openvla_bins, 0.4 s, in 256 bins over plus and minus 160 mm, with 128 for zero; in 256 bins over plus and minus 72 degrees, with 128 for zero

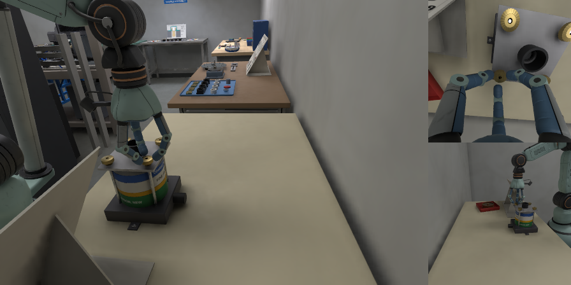R -145 25 509, 4 88 47, 48 -43 76, 26, tips 0 -20 145, 17 12 146, -20 8 146. Base. Camera 431, -5 -88 -47

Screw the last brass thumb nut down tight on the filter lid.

128 131 130 124 54 88 54 128 127 129 129 128 129 128 129 129 128 128 128
